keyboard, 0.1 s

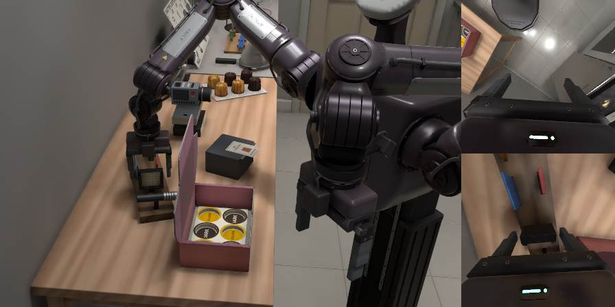R -201 806 1207, 0 100 -1, 99 0 13, 87. L 154 518 592, 0 100 0, 50 0 -87, 110. Base. Camera 886, 1 52 85, 100 -2 0

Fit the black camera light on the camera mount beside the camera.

-
